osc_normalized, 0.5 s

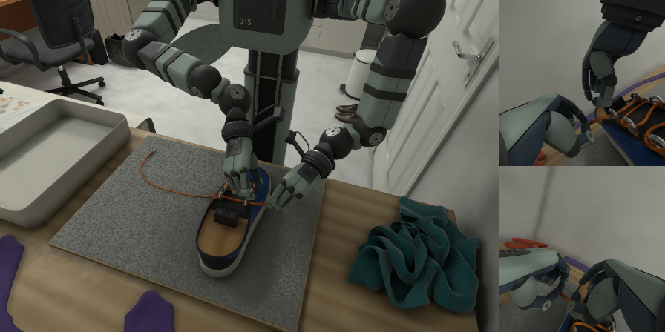R 590 141 142, 28 49 -83, 95 -4 29, 7, tips 15 25 91, 15 53 92, 6 37 62, -8 34 55. L 593 169 119, 49 -47 -73, -81 7 -59, 0, tips 15 -31 91, 16 -42 92, 5 -37 57, -8 -35 51. Base. Camera 939 224 582, -68 -19 -71, -30 95 3

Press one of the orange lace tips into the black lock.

[0.007, 0.122, -0.050, 0.248, 0.063, 0.077, 0.82, 0.000, 0.000, 0.000, 0.000, 0.000, 0.000, 0.000, 0.000, 0.000, 0.000, 0.000, 0.000, 0.001, 0.049, 0.103, 0.042, -0.003, 0.002, 1.00, 0.000, 0.000, 0.000, 0.000, 0.000, 0.000, 0.000, 0.000, 0.000, 0.000, 0.000, 0.000, 0.000, 0.000, 0.000]
